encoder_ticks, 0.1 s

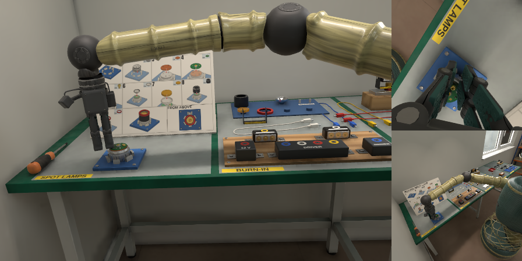R joints 105 -7 76 54 112 86 -15, 844 273 65, -1 1 -100, 96 -28 -1, 14. Torso joints 398. Base. Camera 62 479 367, 79 -51 -35, -56 -82 -7
3241,1965,2907,2662,3323,3024,1879,14,398,0,0,2048

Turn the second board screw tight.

3233,1973,2930,2682,3300,3034,1630,8,398,0,0,2048
